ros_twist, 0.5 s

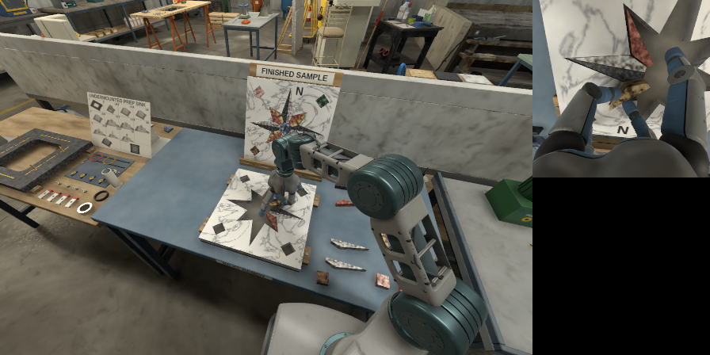R 489 275 58, 1 1 -100, 56 83 2, 10, tips 0 -12 157, 98 0 156, 0 16 157, -99 0 156. Base. Camera 16 187 695, 65 21 -73, 30 -95 0

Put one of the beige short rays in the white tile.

twist: {linear: {x: 0.004, y: -0.001, z: -0.013}, angular: {x: 0.00, y: 0.00, z: 0.00}}
gripper: {position: 0.000}
thumb: {thumb_x: 0.000, thumb_y: 0.000, thumb_z: 0.000}
index: {index_x: 0.000, index_y: 0.000, index_z: 0.000}
middle: {middle_x: 0.000, middle_y: 0.000, middle_z: 0.000}
ring: {ring_x: 0.000, ring_y: 0.000, ring_z: 0.000}
cmd_vel: {linear: {x: 0.000, y: 0.000}, angular: {z: 0.000}}
